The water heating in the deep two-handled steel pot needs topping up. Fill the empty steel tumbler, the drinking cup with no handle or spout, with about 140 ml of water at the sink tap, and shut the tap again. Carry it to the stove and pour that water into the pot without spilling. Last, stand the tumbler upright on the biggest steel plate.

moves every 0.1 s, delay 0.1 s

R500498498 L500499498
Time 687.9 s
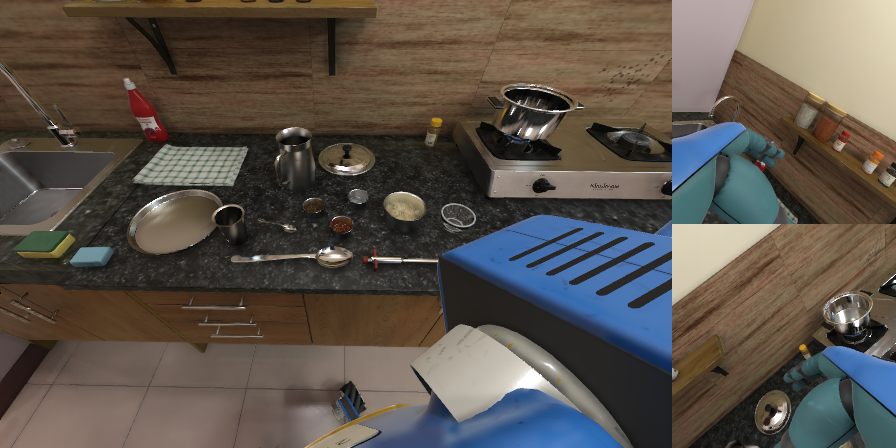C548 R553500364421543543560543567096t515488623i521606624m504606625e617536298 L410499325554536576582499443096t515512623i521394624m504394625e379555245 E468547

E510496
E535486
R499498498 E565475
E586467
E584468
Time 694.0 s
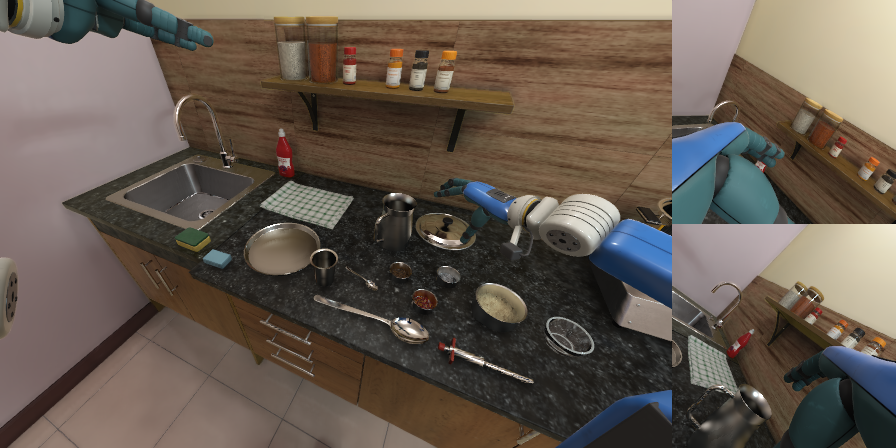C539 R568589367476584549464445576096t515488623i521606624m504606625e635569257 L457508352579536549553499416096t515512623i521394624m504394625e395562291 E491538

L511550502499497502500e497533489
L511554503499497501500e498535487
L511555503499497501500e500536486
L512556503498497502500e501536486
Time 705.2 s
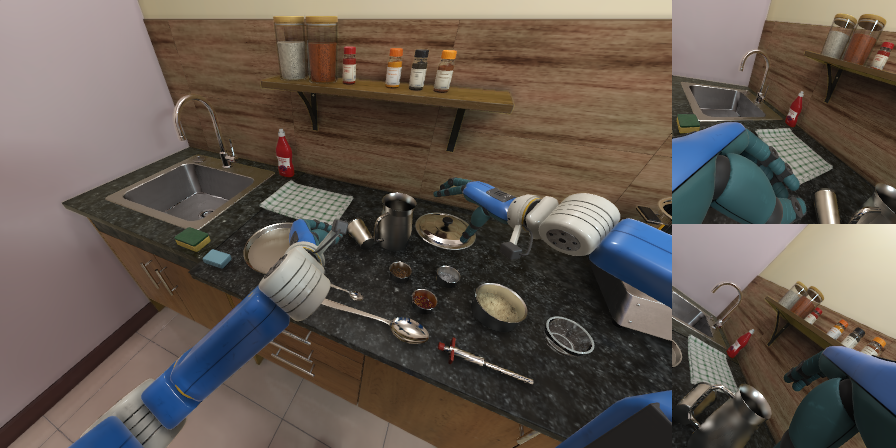C539 R567589367476584549464446576096t515488623i521606624m504606625e635569257 L500591354560550563573500431007t516466624i521444625m504445625e430618276 E491538

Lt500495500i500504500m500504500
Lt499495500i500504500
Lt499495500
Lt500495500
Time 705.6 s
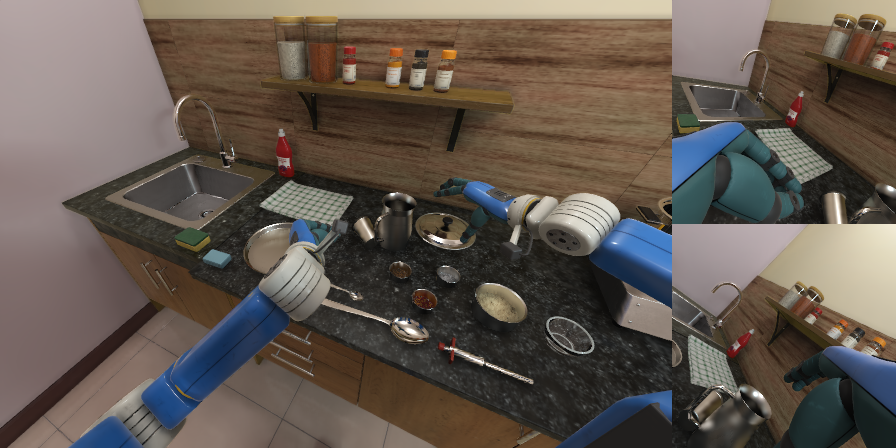C539 R567589367476584549464446576096t515488623i521606624m504606625e635569257 L500591354560550563573500431000t515461624i521449626m504449625e430618276 E491538

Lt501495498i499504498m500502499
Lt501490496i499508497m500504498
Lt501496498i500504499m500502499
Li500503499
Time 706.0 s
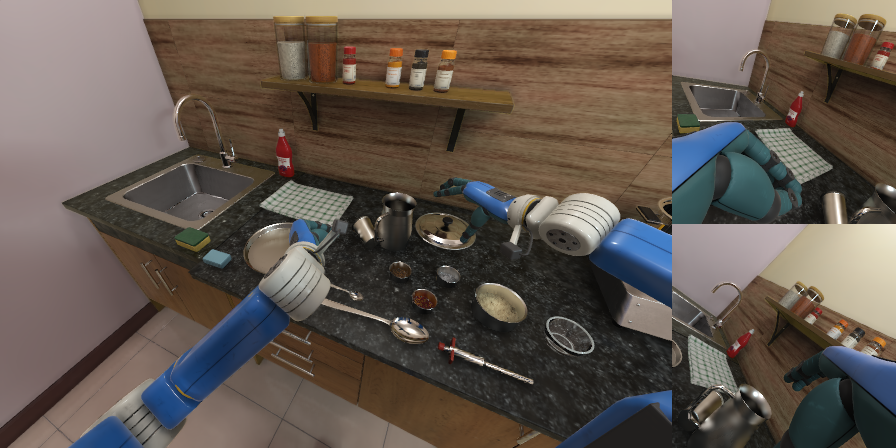C539 R567589367476584549464446576096t515488623i521606624m504606625e635569257 L500591354560550563573500431000t515458624i521449625m504451625e430618276 E491538

Lt501497499
L500500499500501501500t501500500i500499500m500497501
L500502499500503503500t500507500i500491501m500489501
L500507501499506506500t500514501i500488500m500484501
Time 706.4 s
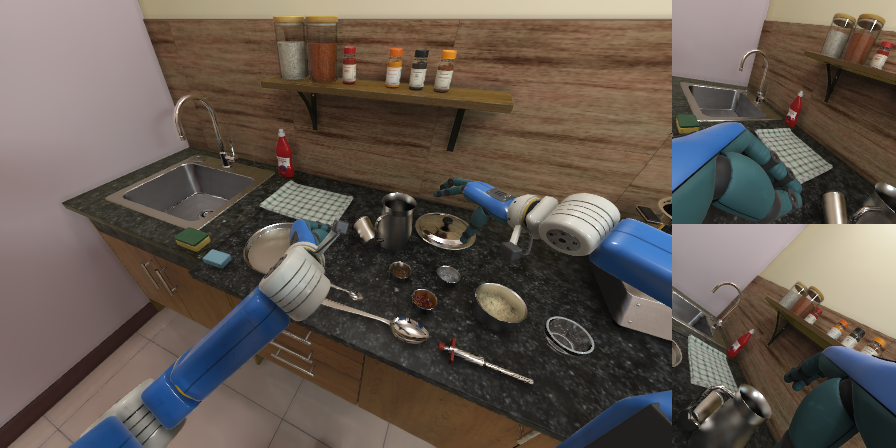C539 R567589367476584549464446576096t515488623i521606624m504606625e635569257 L500592354560550563572501431000t515460624i521448626m504450625e430618276 E491538

L500511502499509509500t500514500i500485500m500485500
L501514503498512511500m500490500
L502516503498514513500
L503517503497515514500
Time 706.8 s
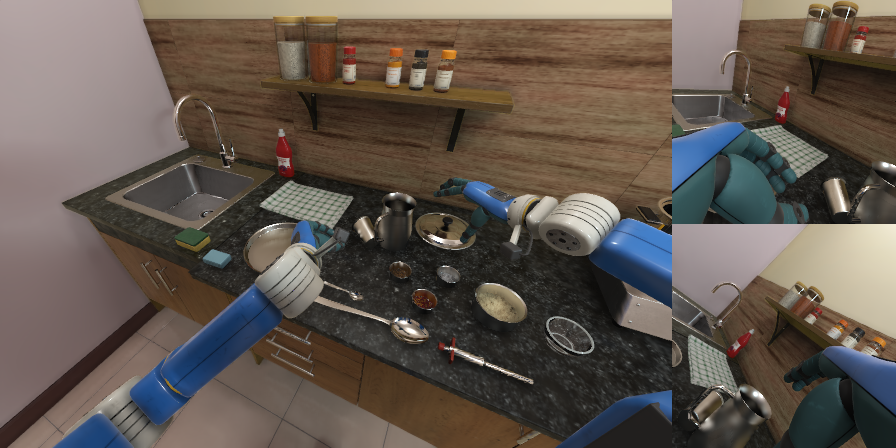C539 R567589367476584549464446576096t515488623i521606624m504606625e635569257 L501597355560559554562508422025t515473624i521433626m504433625e425616277 E491538

L503518504497516515500e481484508
L503518504498516515500e482483509
L502518504498516514500
L503519503497515514500
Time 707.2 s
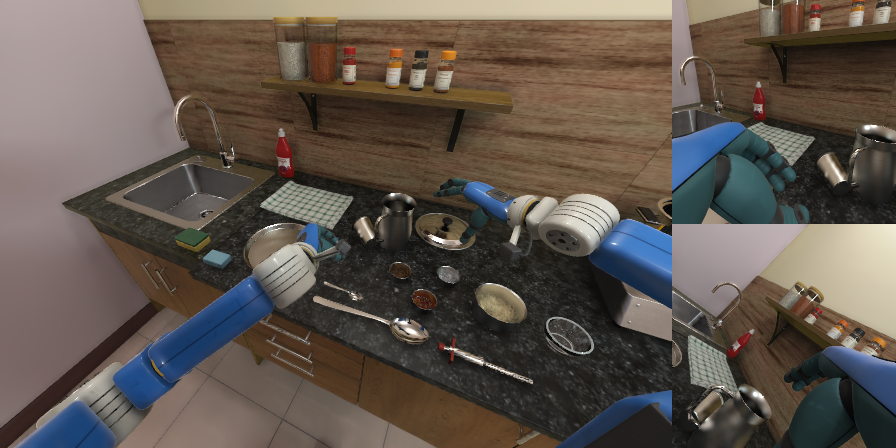C539 R567589367476584549464445576096t515488623i521606624m504606625e635569257 L502606357557573539542516410027t515474624i522432626m504432625e418611280 E491538

L503517503497515514500
L504518503498516515500
L503518504498516515500
L504519504498516515500
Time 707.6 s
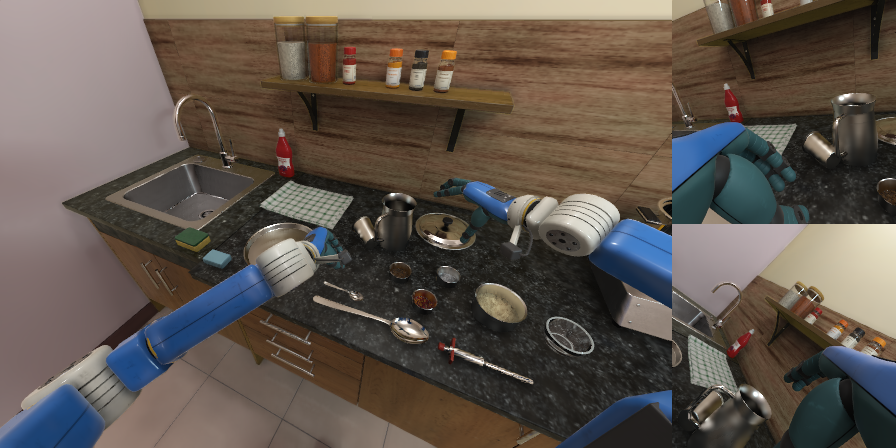C539 R567589367476584549464446576096t515488623i521606624m504606625e635569257 L504614358548584525518518403027t515474624i522432626m504432625e415605283 E491538

L503519504497515514500
L504518503497515514500
L504518503498515514500
L505518503498516515500e505481515
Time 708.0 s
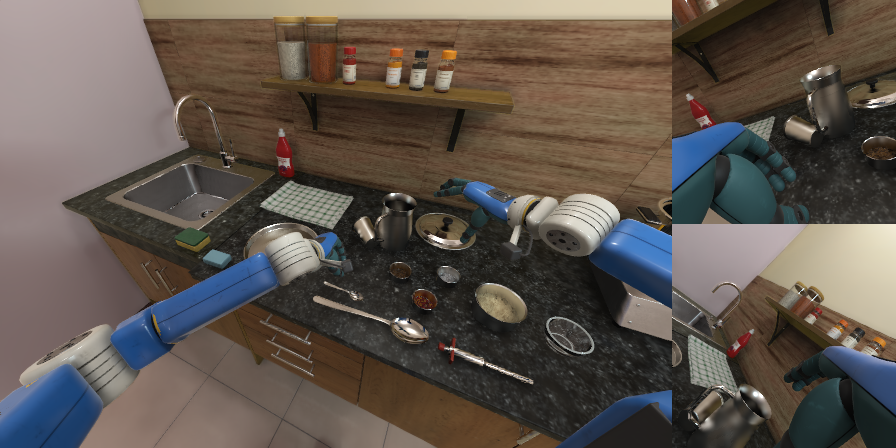C539 R567589367476584549464446576096t515488623i521606624m504606625e635569257 L505622359534593513494516401027t515474624i522432626m504432625e414599288 E491538

L505519503498516515500e507481515
L505519503497516514500
L505519502497515514500
L504517502498514513500
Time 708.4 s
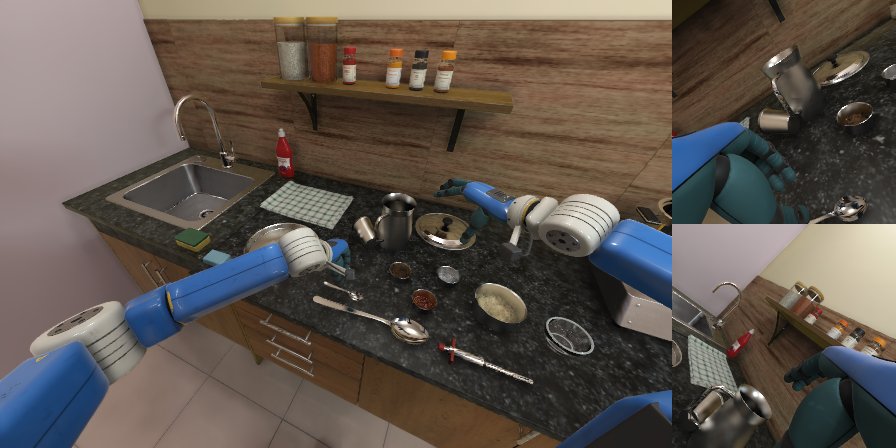C539 R567589367476584549464446576096t515488623i521606624m504606625e635569257 L506631361516599504470509405027t515474624i522432626m504432625e417592294 E491538

L503514502499512512500
L502511501499509508500
L501507500499506506500
L500503500499503503500
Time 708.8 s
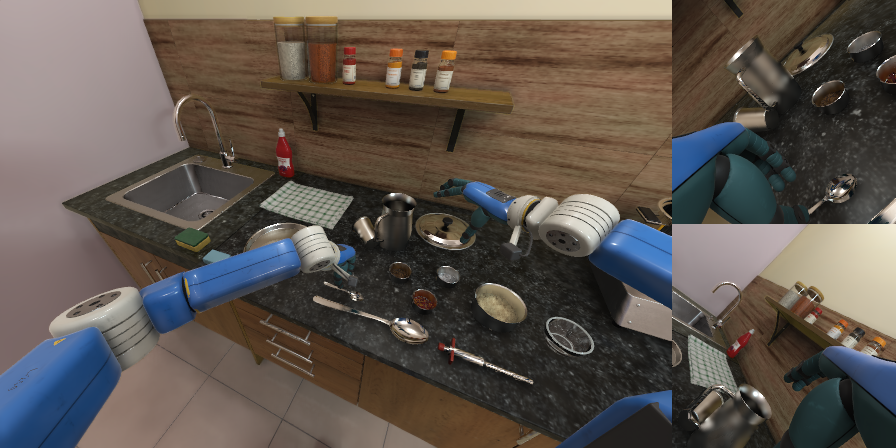C539 R567589367476584549464446576096t515488623i521606624m504606625e634569257 L507637361502600501456502410027t515474624i522432626m504432625e421588297 E491538

L500500499
hold
hold
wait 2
L499502499t500497501i500504500m500504500
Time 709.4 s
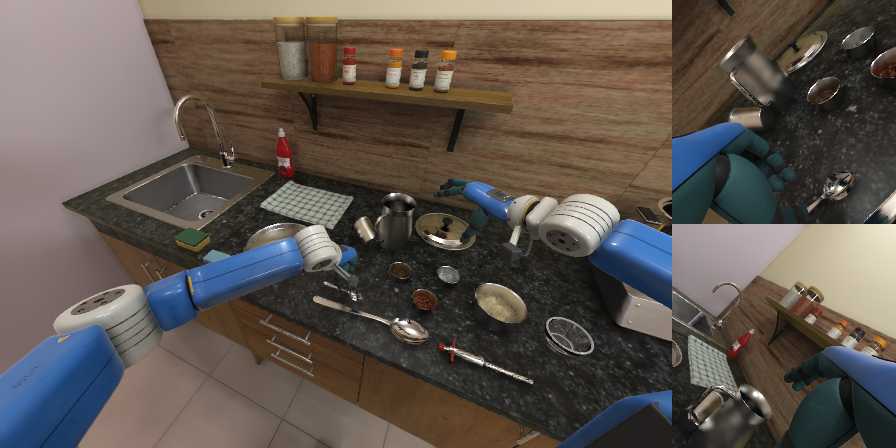C539 R567589367476584549464446576096t515488623i521606624m504606625e635569257 L507638362500600500454500411027t515474624i522432626m504432625e423588298 E491538

L499507499t500497500i499504499m500502500
L499514499t501492498i499507498m500503499
L499517499t500497499i500503499
L499517499t500493498i500505499m500503499
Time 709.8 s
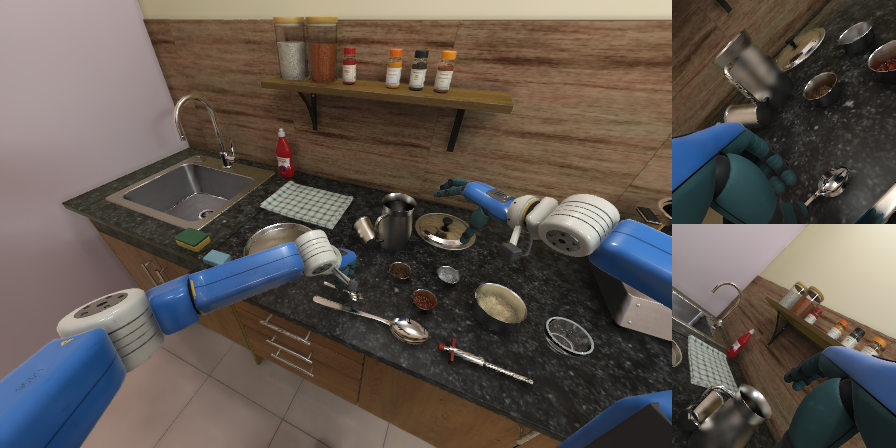C539 R567589367476584549464446576096t515488623i521606624m504606625e635569257 L507642361500600500454500411018t516469624i521438624m504435625e423589298 E491538

L499515499t500502501i500498501m500500501
L499510499t500496500i500501500m500502500
L500505499t500504501i500497501m500499500
L500501499t500502501m501500500
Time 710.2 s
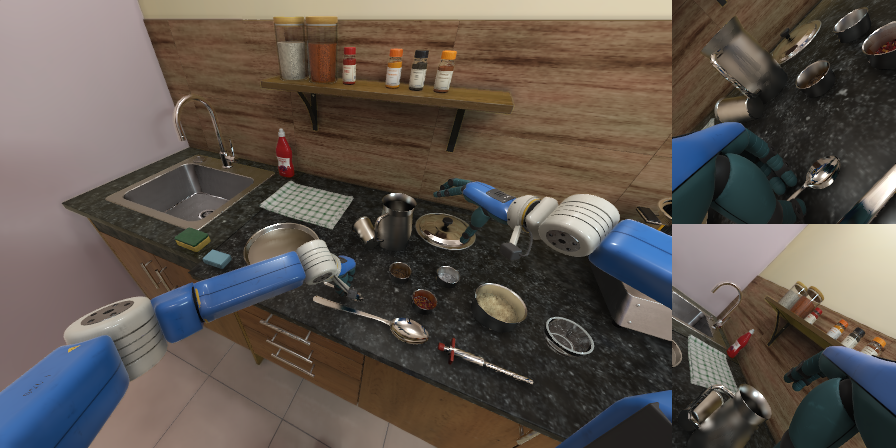C539 R567589367476584549464446576096t515488623i521606624m504606625e635569257 L507647362500600500454500411015t516467624i521439625m504437625e424592296 E491538

Lt500503501i500497501
Lt500504501m500500501
Li500497501
hold
Lt500497501i500504501m500505500
L498500498i500505500
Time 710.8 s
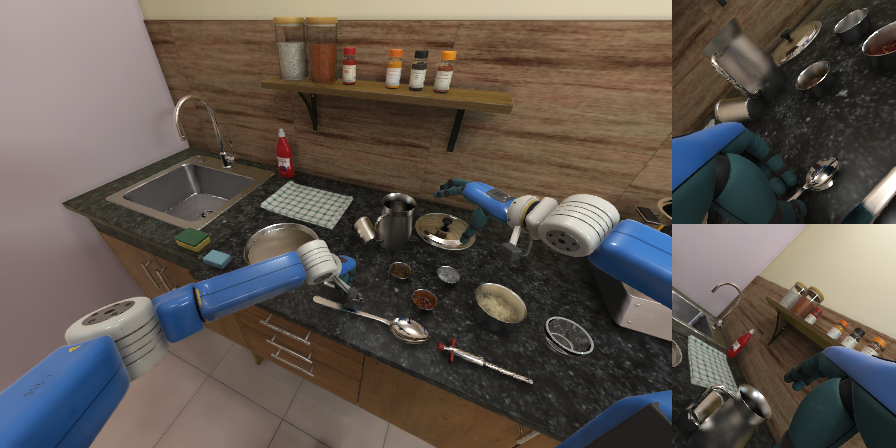C539 R567589367476584549464445576096t515488623i521606624m504606625e635569257 L508647362500600500454500411017t515469624i521438625m504436626e424593297 E491538

Lt500495500i500506500m500506500
Lt500494500i500508499m500506500
Lt500494500i500506500m500505500
Lt500494500i500506500m500506500
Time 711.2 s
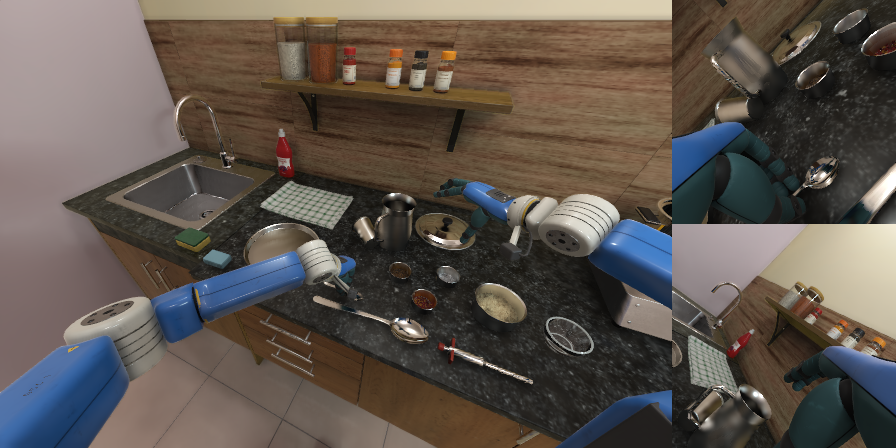C539 R567589367476584549464445576096t515488623i521606624m504606625e635569257 L507647362500600500454500411006t515465625i521445626m504444626e424592297 E491538

Lt500492499m500505500
Lt500493498i500503499m500501499
Lt501490496i500504497m500501498
L499501500
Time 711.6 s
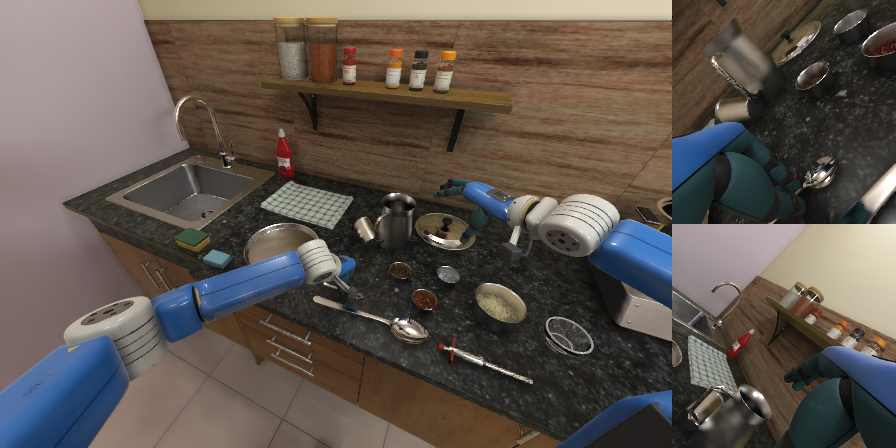C539 R567589367476584549464445576096t515488623i521606624m504606625e635569257 L507647362500600500454500411002t515464626i521448626m504446626e424592297 E491538

L500500501t501488497i500507498m500505499
L502500501500501500500m500505499
L504499504500503500500
L508498506501504500500
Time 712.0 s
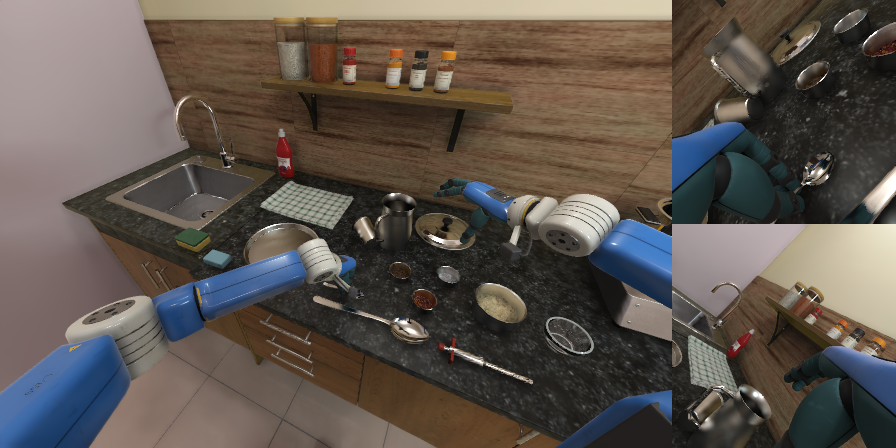C539 R567589367476584549464445576096t515488623i521606624m504606625e635569257 L508647362500600500453500412000t515463625i522449626m504447626e425592297 E491538

L511498510501505500500
L513498511500507500500i499505498
L514498512500508500500
L515498512501508499500
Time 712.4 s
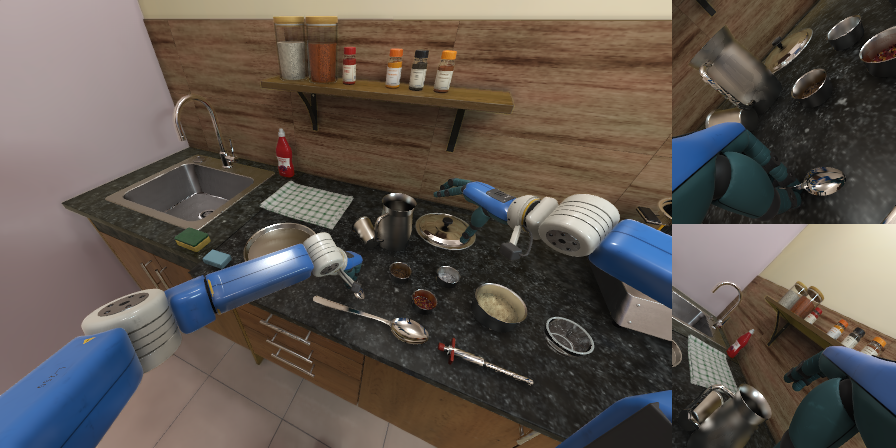C539 R567589367476584549464446576096t515488623i521606624m504606625e635569257 L512647366500600500446500416000t514458624i522450626m504450625e429591298 E491538

L515498512501508499500i499504498
L513498512500508500500
L511498510500507500500
L508498507500505500500
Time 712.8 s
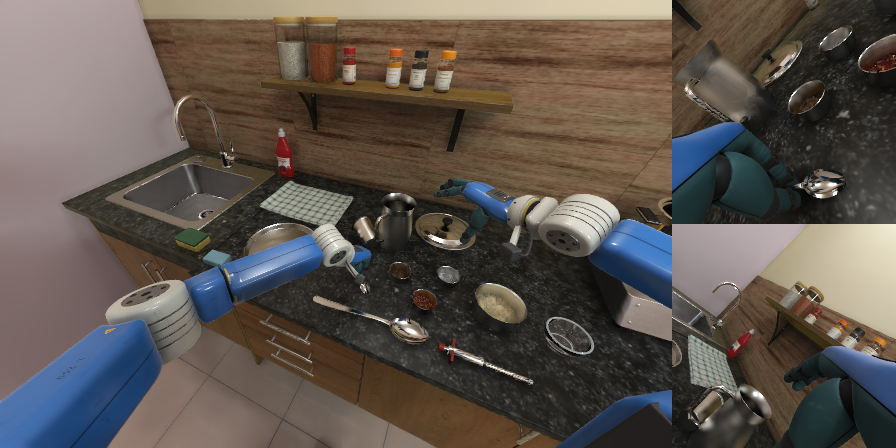C539 R567589367476584549464446576096t515488623i521606624m504606625e635569257 L517647371500600500438500421000t514458624i521449625m504450625e437588301 E491538

L505498503
L501498501
hold
hold
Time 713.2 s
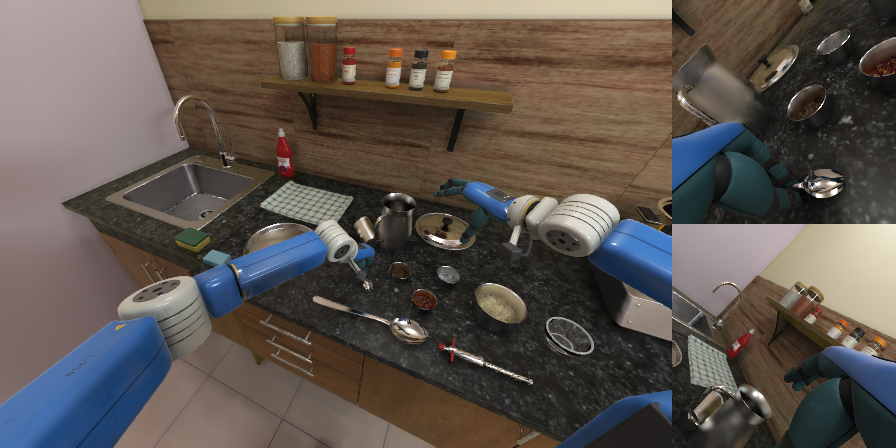C539 R567589367476584549464446576096t515488623i521606624m504606625e634569257 L520647373500600500435500424000t514458624i521449625m504450625e440587302 E491538

L499498499501495500500
L500498499501490500500e501499500
L500499498500486499500
L499498499500485500500
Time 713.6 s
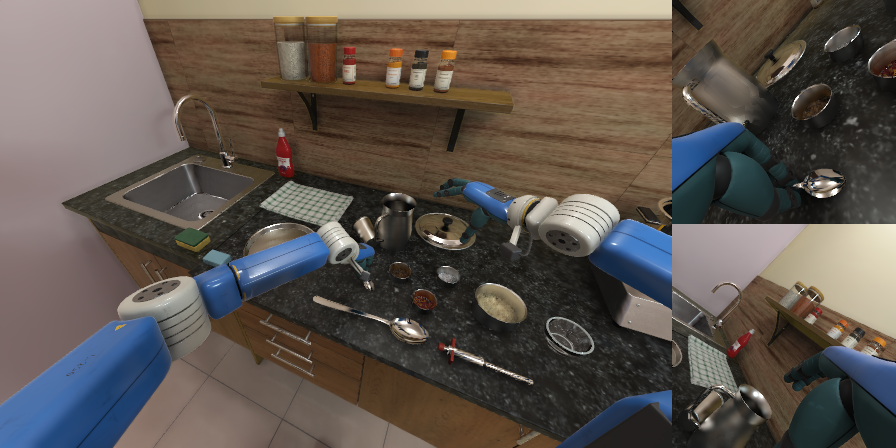C539 R567589367476584549464446576096t515488623i521606624m504606625e634569257 L520647373500600501441500419000t514458624i521449625m504450625e440587302 E491538

L499498499500486500500
L499498499500489500500
L499499499500493500500
hold
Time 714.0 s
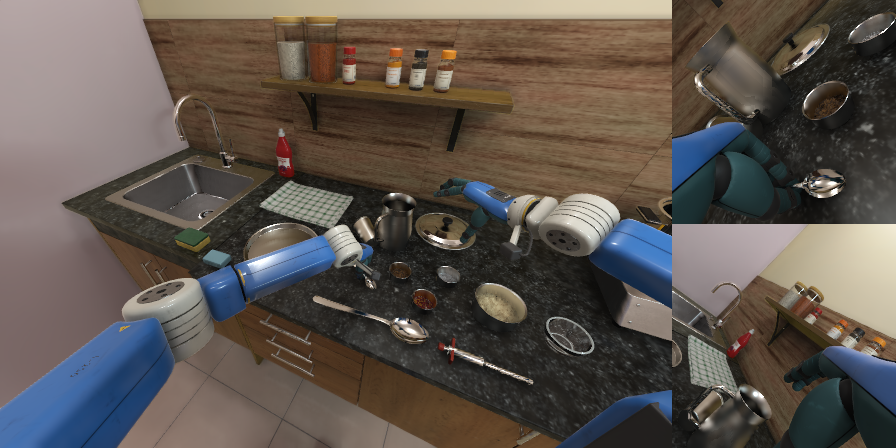C539 R567589367476584549464446576096t515488623i521606624m504606625e634569257 L520647373500600500456500410000t514458624i521449625m504450625e441588302 E491538

hold
hold
hold
L499498498
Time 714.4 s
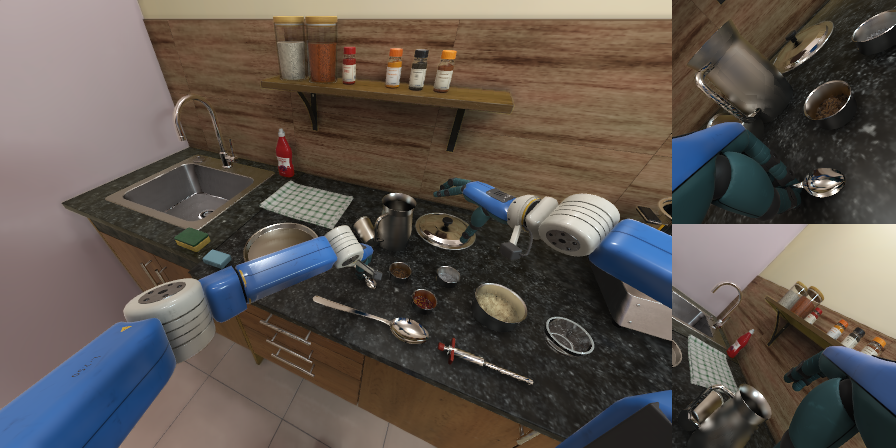C539 R567589367476584549464446576096t515488623i521606624m504606625e634569257 L520647373500600500458500409000t514458624i521449625m504450625e442588302 E491538

L499499498
hold
hold
hold
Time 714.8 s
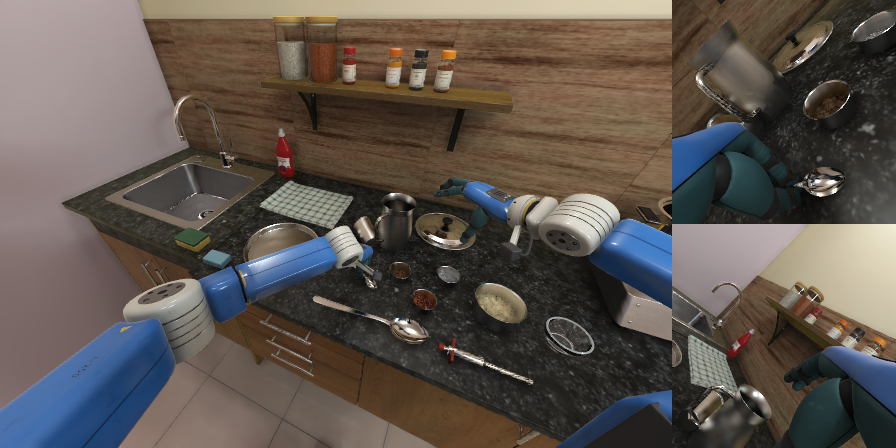C539 R567589367476584549464446576096t515488623i521606624m504606625e634569257 L520647373500600500457500410000t514458624i521449625m504450625e442588302 E491538

Lt501499499i499500500m500496501
Lt500521503i501478504m500482504
Lt500546501i502460503m499454503
Lt501551498i502454500m499453500
L499501499i500461495m501459497
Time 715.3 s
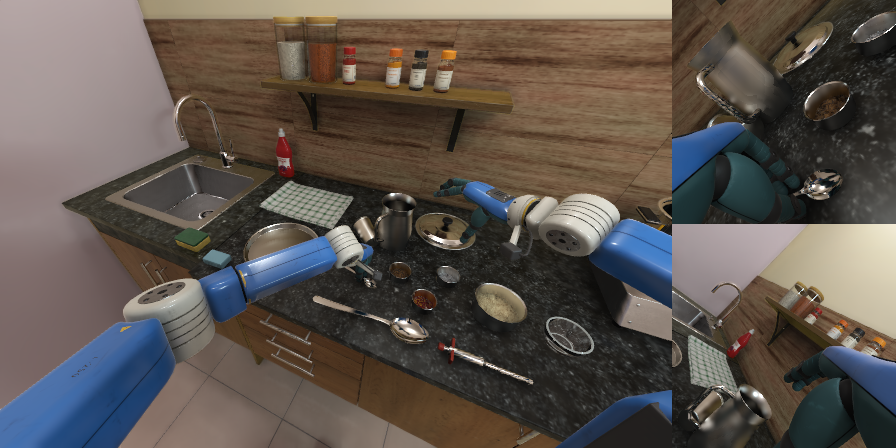C539 R567589367476584549464445576096t515488623i521606624m504606625e634569257 L520646373500600500457500410028t514476627i522432629m504433628e442588302 E491538

Li498478494m502473494
Li498491497m502480493
Lm500494498
Lm499504502
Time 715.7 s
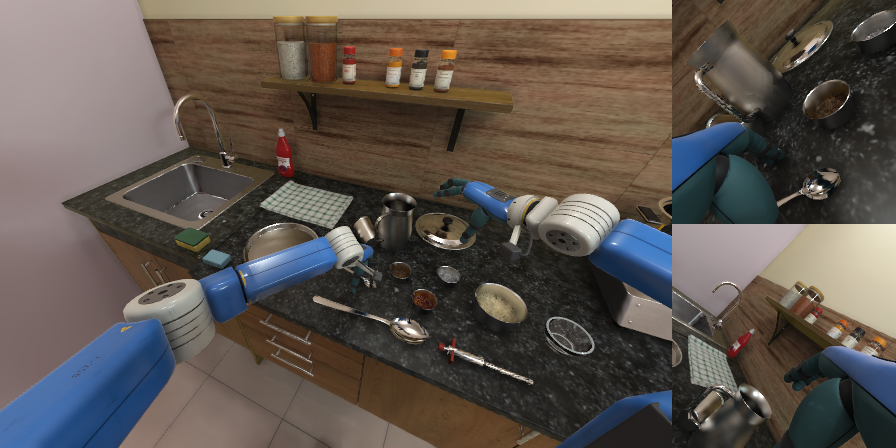C539 R567589367476584549464446576096t515488623i521606624m504606625e634569257 L520647373500600500457500410096t515511623i521396625m505388623e442588301 E491538

Lt500501500i500498499m499508503
hold
Lm500503501
hold
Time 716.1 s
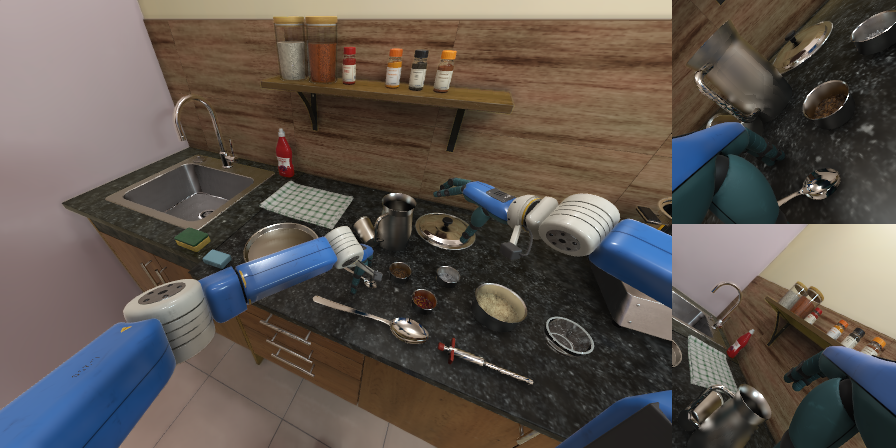C539 R567589367476584549464446576096t515488623i521606624m504606625e634569257 L520647373500600500457500410096t515512623i521397625m504392625e442588302 E491538

hold
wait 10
L499496499
L499493499
L499486499
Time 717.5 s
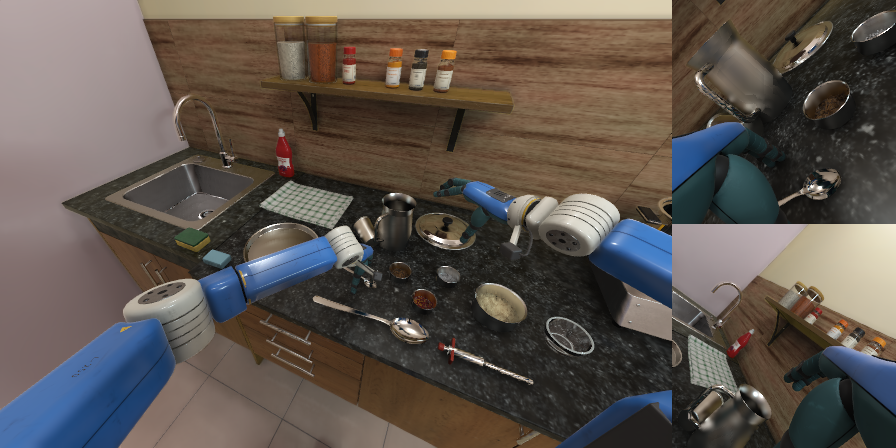C539 R567589367476584549464446576096t515488623i521606624m504606625e634569257 L520646373500600500457500410096t515512623i521398625m504394625e442588301 E491538

L499479498
L498470498
L496464497500498499500e491484506
L490461495501495497500
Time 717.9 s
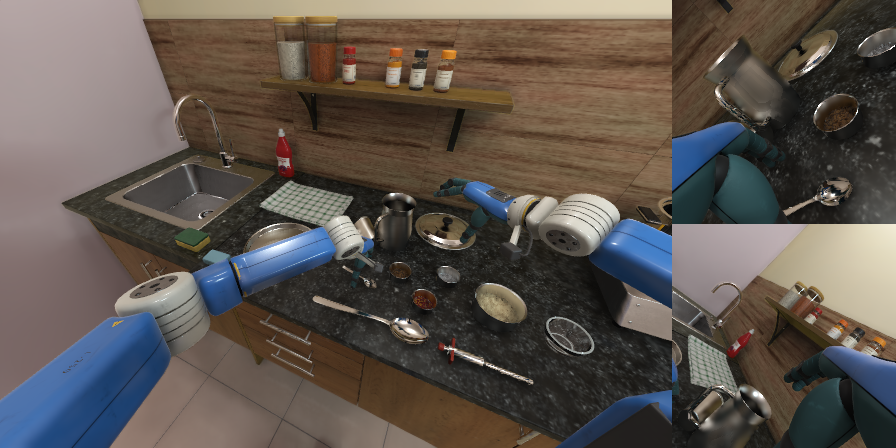C539 R567589367476584549464446576096t515488623i521606624m504606625e634569257 L520638373500600500458500409096t515512623i521398625m504394625e440586303 E491538

L480465492502490495500
L471471489503485493500
L466478487503483491500
L465482486503482491500
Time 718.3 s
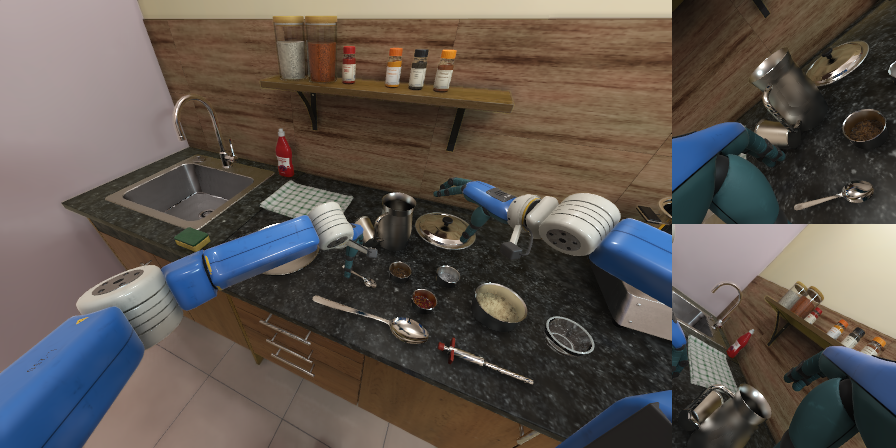C539 R567589367476584549464445576096t515488623i521606624m504606625e634569257 L512625370507600504472506404096t515512623i521398625m504394625e430582302 E491538

L465484485503482491500
L466483485503481491500
L466483486503481491500e472507484
L465483486503481491500e474506484
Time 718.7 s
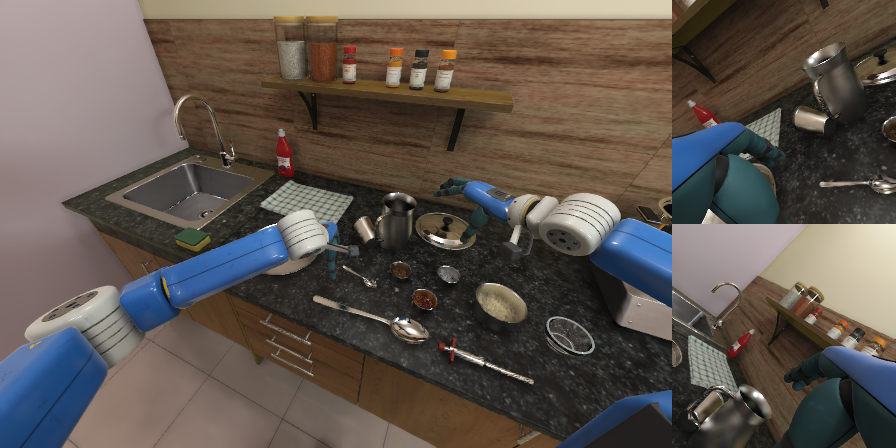C539 R567588367476584549464445576096t515488623i521606624m504606625e635569257 L499619365518598512498512401096t515512623i521398625m504394625e417587296 E491538

L465484485503482491500e475506483
L465484485503482491500
L466483486503482491500
L466484485503481491500
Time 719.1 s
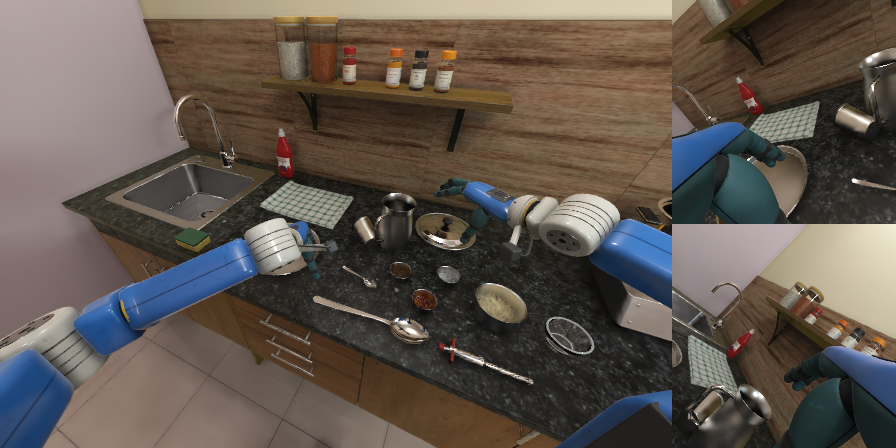C539 R567589367476584549464446576096t515488623i521606624m504606625e635569257 L486613360526594522525515404096t515512623i521398625m504394625e407590289 E491538

L466484485504481492500
L466484485504481492500
L466483486503482491500e484503484
L466484485503482491500e485502485
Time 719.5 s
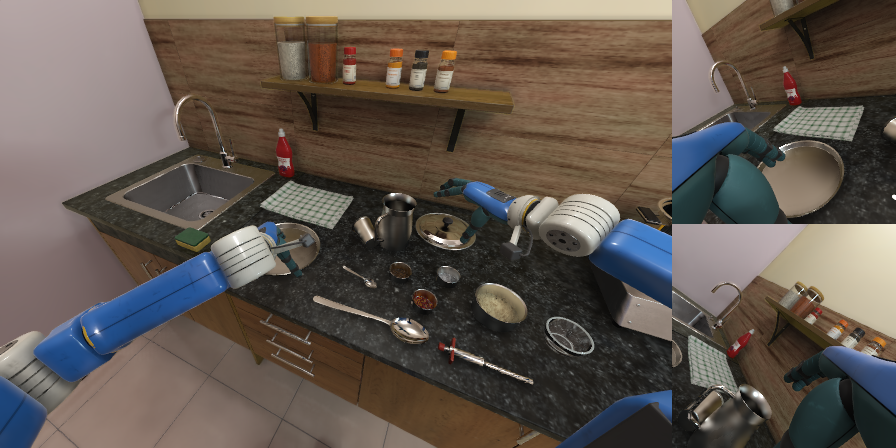C539 R567589367476584549464445576096t515488623i521606624m504606625e635569257 L473607355530589534550515415096t515512623i521398625m504394625e400593282 E491538

L466484485503481491500
L466484485503481491500
L466483486503481491500
L467484486504482492500
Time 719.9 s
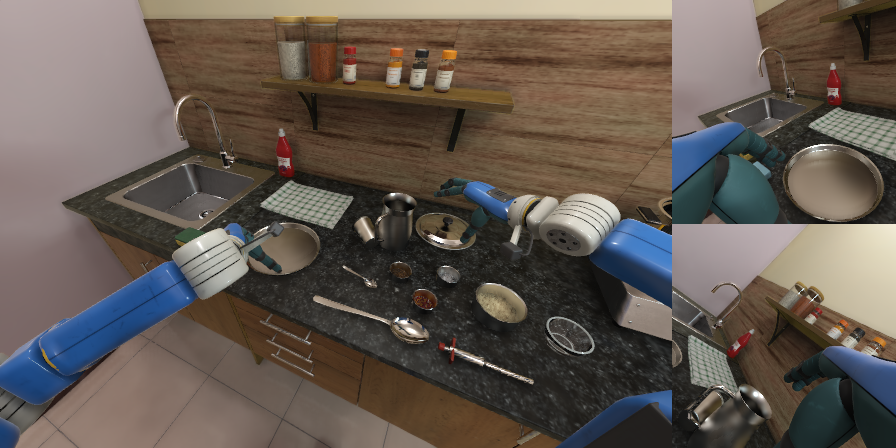C539 R568589367476584549464446576096t515488623i521606624m504606625e635569257 L460600350532583545572510431096t515512623i521398625m504394625e394595276 E491538

L467484485504482491500e491502487
L468485485503482492500e491501488
L471486487502484493500e494501491
L478489490502487494500e497502494
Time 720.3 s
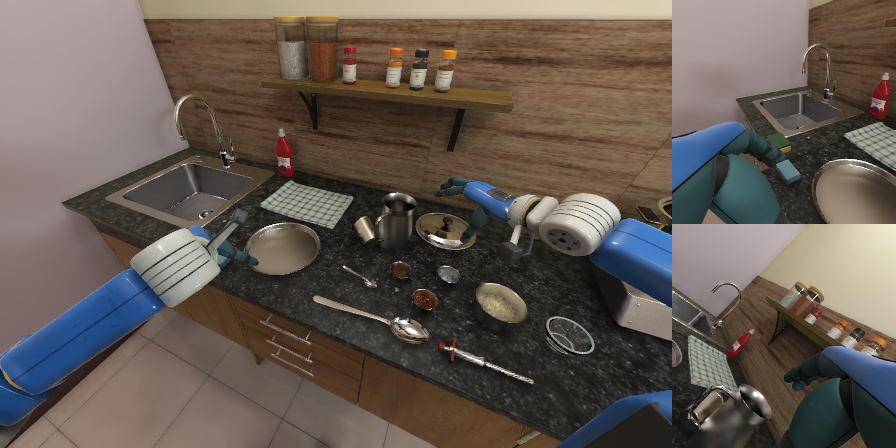C539 R568589367476584549464446576096t515488623i521606624m504606625e635569257 L447594345528578556587504451096t515512623i521398625m504394625e390596270 E491538

L485492493502492496500
L491495496501495498500
hold
hold
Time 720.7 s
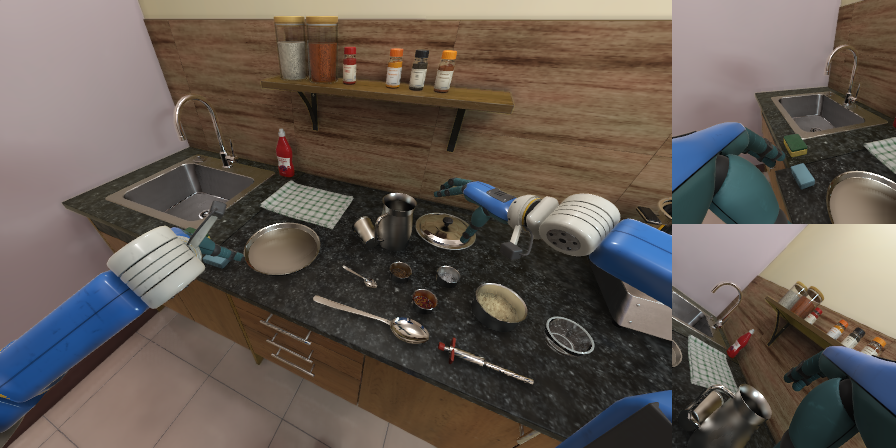C539 R568589367476584549464446576096t515488623i521606624m504606625e635569257 L442591343526575561592500460096t515512623i521398625m504394625e389597268 E491538

hold
hold
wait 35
B502504499
B506509498
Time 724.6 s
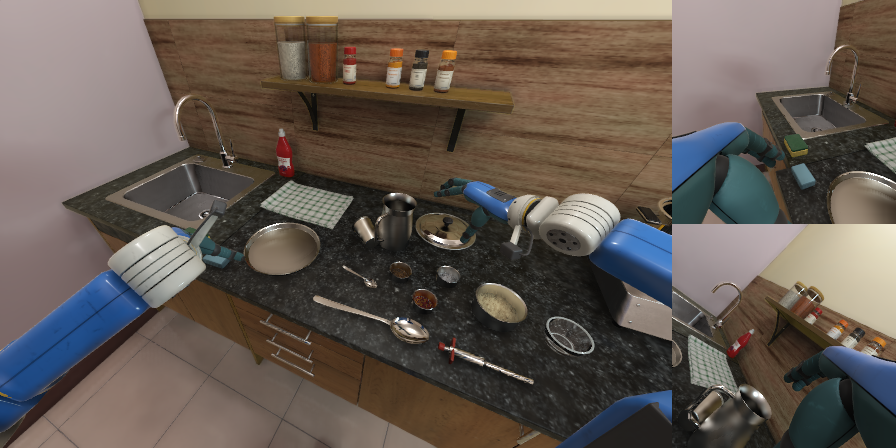C539 R568589367476584549464446576096t515488623i521606624m504606625e635569257 L442591343526575561592500461096t515512623i521397625m504394625e389597268 E491538

B511516497
B516522496
B520529494
B524535493
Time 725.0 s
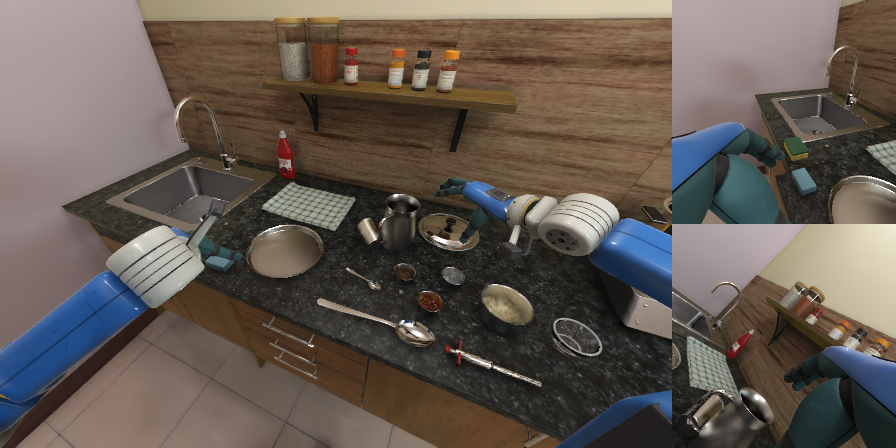C539 R567589367476584549464445576096t515488623i521606624m504606625e633569258 L441591343526575561592501461096t515512623i521396625m504394625e387597268 E491538

B527540492
B531545491
B534549490
B537553489
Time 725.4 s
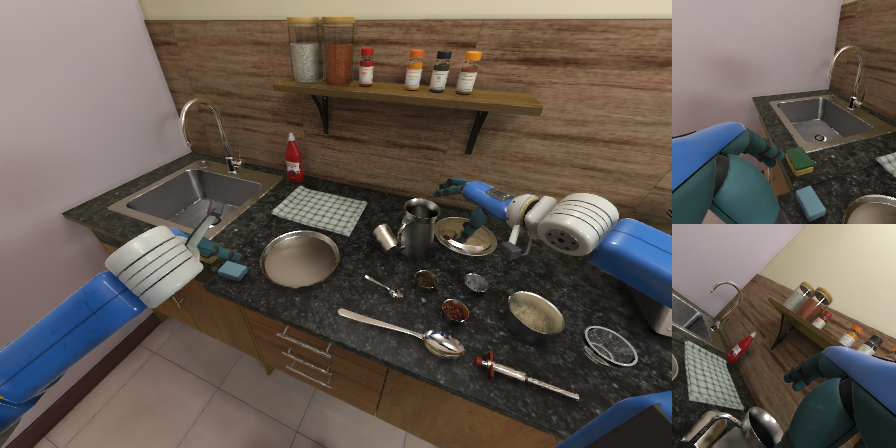C539 R567589367476584549464445576096t515488623i521606624m504606625e634569258 L441591343526575561592500461096t515512623i521396625m504394625e388597268 E491538

B539556488
B541558488
B542561488
B543563488
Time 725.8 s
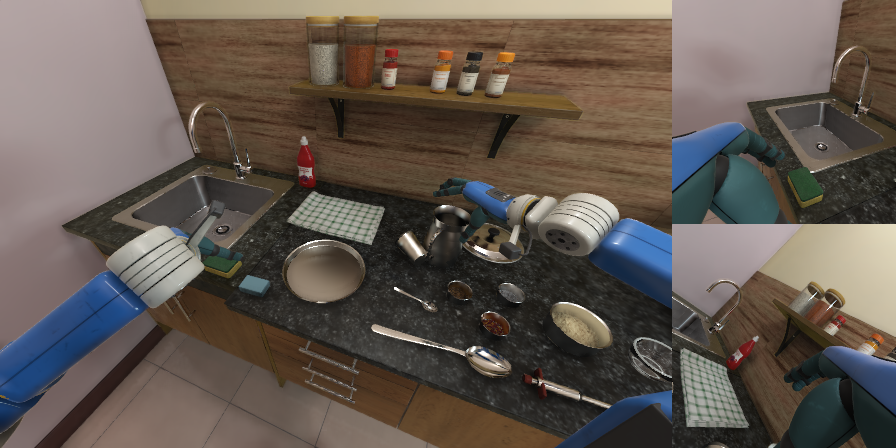C539 R567589367476584549464445576096t515488623i521606624m504606625e634569257 L441591343526575561592500461096t515512623i521396625m504394625e389597268 E491538

B544563487
B544562487
B544562487
B542560488
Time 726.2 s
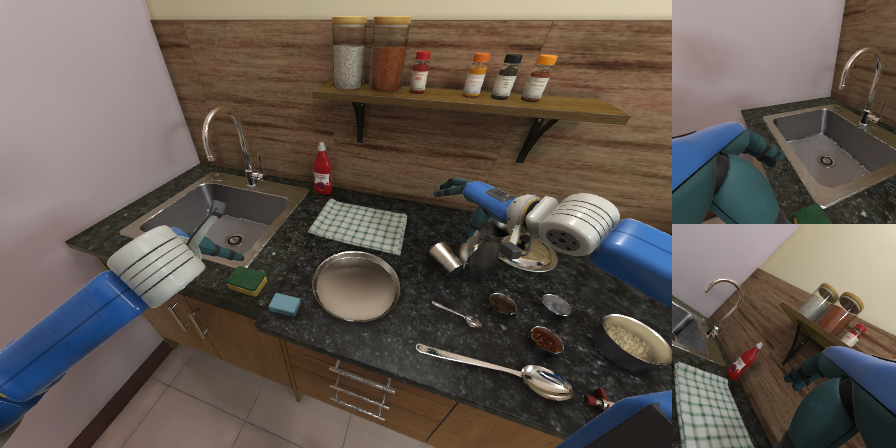C539 R567588367476584549464445576096t515488623i521606624m504606625e635569257 L441591343526575561592500461096t515512623i521396625m504394625e389597268 E491538

B540558488
B538556489
B536552490
L500498498 B533548490
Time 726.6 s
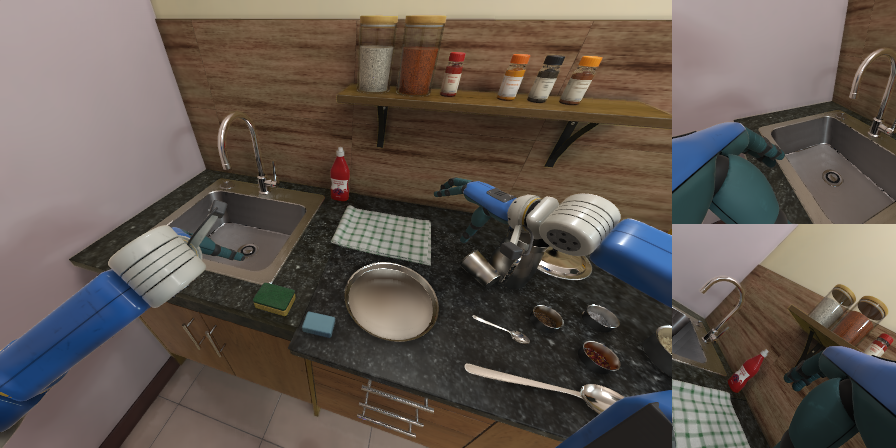C539 R568589367476584549464446576096t515488623i521606624m504606625e635569257 L442592343526575561592500461096t515512623i521396625m504394625e390597268 E491538

B531544491
B527539492
B523533493
B519528494
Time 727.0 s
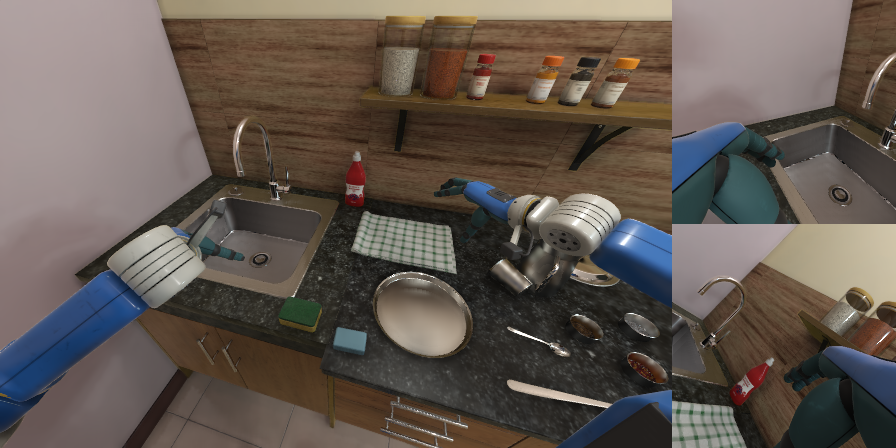C539 R568588367477584549464446576096t515488623i521606624m504606625e636569257 L442592343526575561592500460096t515512623i521396625m504394625e391597268 E491538

B514521496
B510515497
B506508499
hold
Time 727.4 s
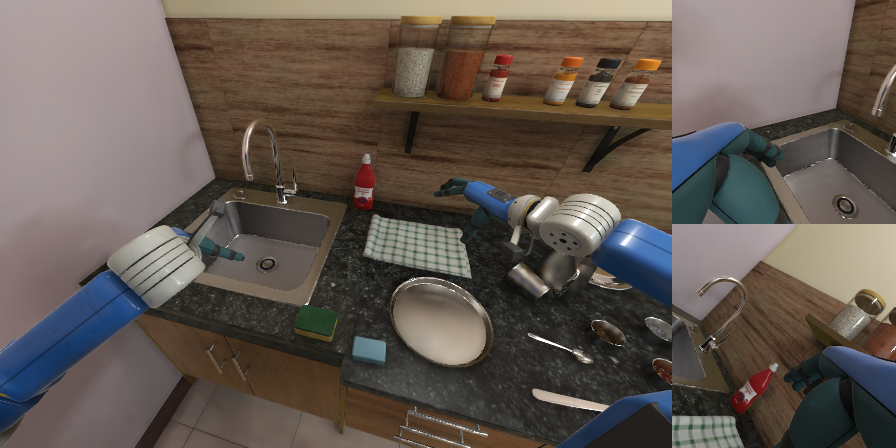C539 R568588367477584549464446576096t515488623i521606624m504606625e637569257 L442592343526575561592500460096t515512623i521396625m504394625e391596268 E491538

hold
hold
hold
hold
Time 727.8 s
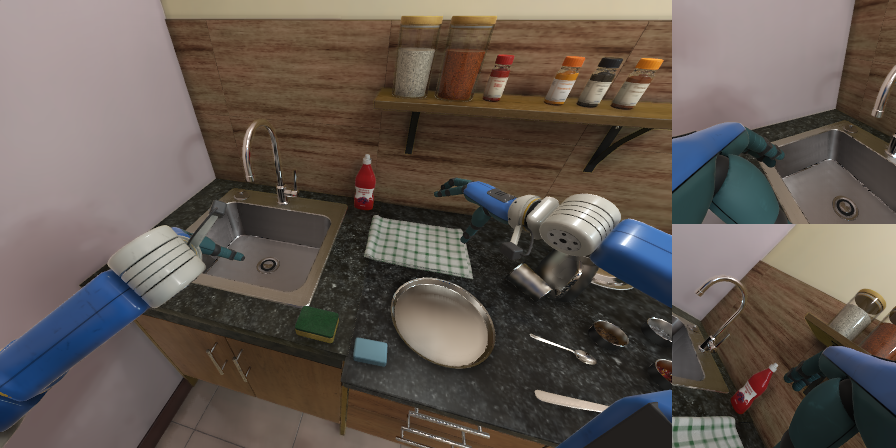C539 R568589367476584549464446576096t515488623i521606624m504606625e635569257 L442591343526575561592500460096t515512623i521396625m504394625e389597268 E491538

hold
hold
hold
hold
